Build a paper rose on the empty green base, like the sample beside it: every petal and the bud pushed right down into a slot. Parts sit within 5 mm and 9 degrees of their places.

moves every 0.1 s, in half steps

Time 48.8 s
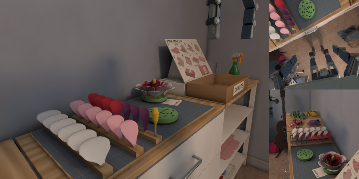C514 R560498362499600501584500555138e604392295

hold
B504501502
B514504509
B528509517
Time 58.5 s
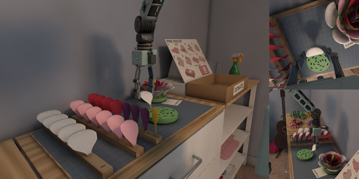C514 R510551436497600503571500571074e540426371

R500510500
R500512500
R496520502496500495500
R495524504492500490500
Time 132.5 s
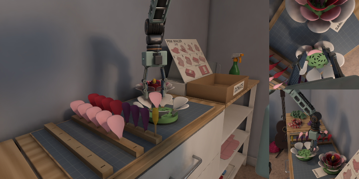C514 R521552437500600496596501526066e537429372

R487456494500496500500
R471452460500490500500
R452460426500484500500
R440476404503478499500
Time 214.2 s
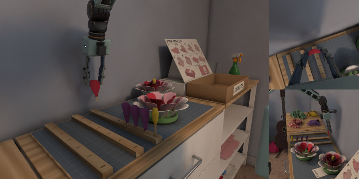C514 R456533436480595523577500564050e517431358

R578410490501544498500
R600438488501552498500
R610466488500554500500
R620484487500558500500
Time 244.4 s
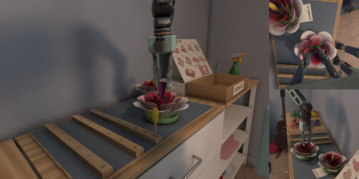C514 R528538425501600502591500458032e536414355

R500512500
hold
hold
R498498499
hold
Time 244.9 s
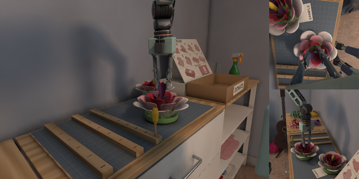C514 R528539425501600503591500458032e535414356

hold
hold
R500508493
R499514487e491502496
R498516492
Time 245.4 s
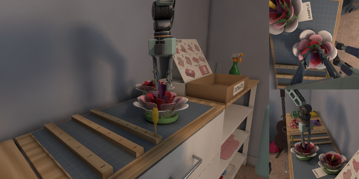C514 R528541424501600503591500458032e535414355

R501516498
R503514502
R503510502
R501508503
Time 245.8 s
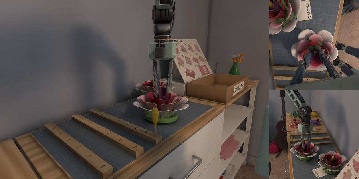C514 R528544424502600503591500458032e534416357

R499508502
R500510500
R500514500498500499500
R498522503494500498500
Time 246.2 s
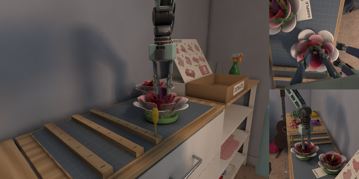C514 R528545424502600503591499458033e533417358

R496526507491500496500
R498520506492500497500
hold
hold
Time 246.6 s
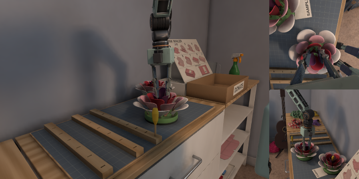C514 R528549425503600497591496458032e532421361

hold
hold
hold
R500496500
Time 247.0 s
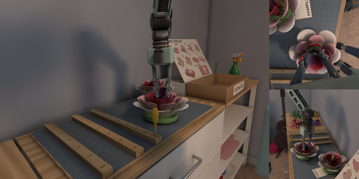C514 R528549425503600498591496458032e532421361

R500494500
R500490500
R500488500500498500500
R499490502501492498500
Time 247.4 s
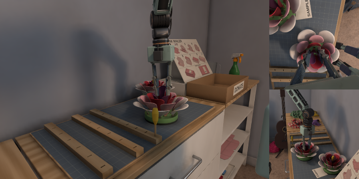C514 R528547425503600498591496459032e532420361

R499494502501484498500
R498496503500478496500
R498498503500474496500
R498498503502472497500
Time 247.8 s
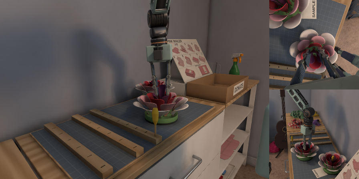C514 R527546426506600500597494476032e532420360

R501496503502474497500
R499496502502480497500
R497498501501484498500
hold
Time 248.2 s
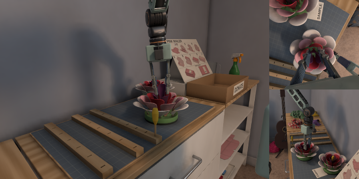C514 R527545426508600502599492490032e532419359

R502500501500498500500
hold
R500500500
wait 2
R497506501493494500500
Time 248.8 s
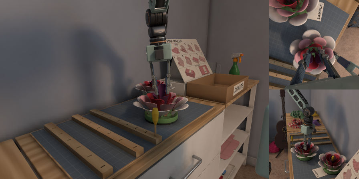C514 R527545426508600502599492490032e532419359

R496510500487488501500
R496514500490492501500
R497512498
R498512496
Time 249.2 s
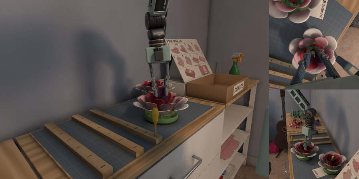C514 R526548426508600496600492496031e533422363

R499512497
R500510500
R498508499
R500508500
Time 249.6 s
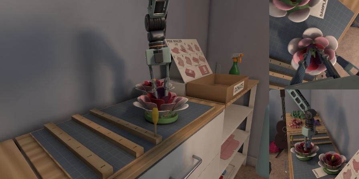C514 R526549426508600496600492496031e532422363

R500512500
R500510500
R500510500
hold
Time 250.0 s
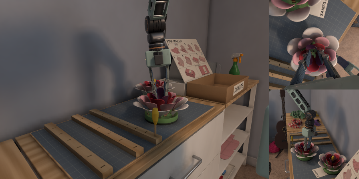C514 R526551426508600496600492496031e532423364

hold
hold
hold
R501494503
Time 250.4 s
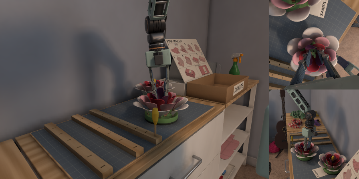C514 R526551425508600496600492495031e532423364

R501484503
R501466503
R501452503501500498500
R497446508501510491500
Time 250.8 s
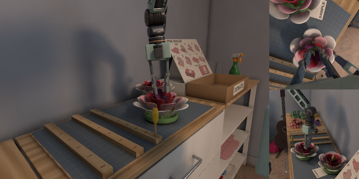C514 R526543426509600496599491494032e533420361

R494452513499522483500
R487466525497528479500
R483484534497528479500
R486496529498520484500
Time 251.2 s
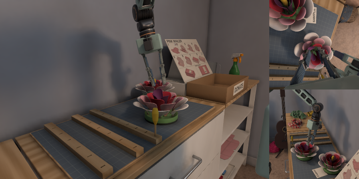C514 R524537431520598492595478477032e526426361

R491500518498510492500
R496500507499504497500
hold
hold
hold
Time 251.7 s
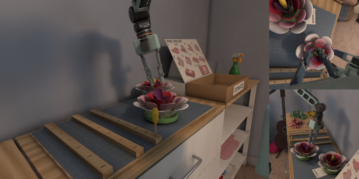C514 R522537433524597491593475473032e524430364

hold
R502504504494504506518
R506508506484506514500
R509512508476510523500
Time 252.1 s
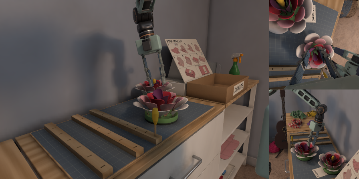C514 R523538434517597483594479472047e527432367

R507512507470512528500
R506514506468512532500
R505516503468512532500
R502522497478510524500
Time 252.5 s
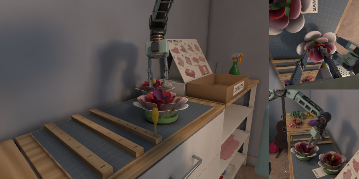C514 R525541435494591460594492467050e539442382

R499528490489506514500
R495524490
R499516494
R500508496500500500500
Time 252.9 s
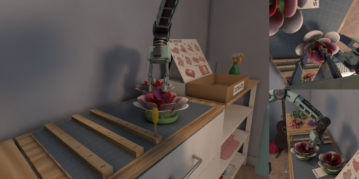C514 R524546433490590457594495466050e542445384

R499502497
hold
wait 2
R500500500500500500484
hold
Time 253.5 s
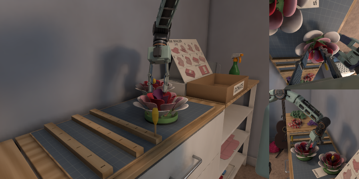C514 R524546433490590457594495466047e542445384

hold
R500500500500500500492
hold
hold
